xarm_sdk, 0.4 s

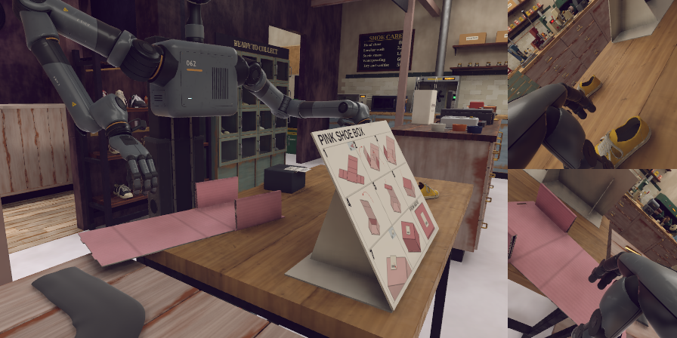R 299 -335 892, 4 -1 -100, 100 7 4, 70, tips 16 3 124, 28 90 125, 6 90 124, -16 90 121. L 488 491 884, 8 -3 -100, -96 27 -9, 76, tips 17 0 124, 28 -92 124, 6 -93 125, -17 -93 121. Base. Camera 1129 -695 1119, -72 66 -20, 67 74 1
right.set_servo_cartesian([299.2, -335.5, 892.4, 177.6, 0.8, 93.9])
right.set_gripper_position(621)
right.move_thumb(16.3, 3.4, 123.5)
right.move_index(27.5, 89.9, 124.6)
right.move_middle(5.6, 90.0, 124.5)
right.move_ring(-16.5, 90.1, 121.2)
left.set_servo_cartesian([487.9, 491.5, 884.0, -175.1, -0.2, -105.8])
left.set_gripper_position(670)
left.move_thumb(16.8, -0.5, 123.6)
left.move_index(27.7, -92.3, 124.4)
left.move_middle(5.6, -92.9, 124.6)
left.move_ring(-16.7, -92.9, 120.7)
base.move(0.0, 0.0, 0.0)

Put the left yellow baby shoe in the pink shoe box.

right.set_servo_cartesian([299.3, -335.3, 892.4, 177.6, 0.8, 93.9])
right.move_thumb(16.5, 3.7, 123.5)
right.move_index(27.8, 89.9, 124.4)
right.move_middle(5.6, 90.9, 124.3)
right.move_ring(-16.1, 89.6, 121.1)
left.set_servo_cartesian([486.1, 490.3, 849.1, -175.1, -0.2, -106.4])
left.set_gripper_position(582)
left.move_thumb(16.9, -8.2, 123.8)
left.move_index(27.4, -86.2, 124.6)
left.move_middle(5.6, -89.0, 124.6)
left.move_ring(-16.4, -88.4, 120.7)
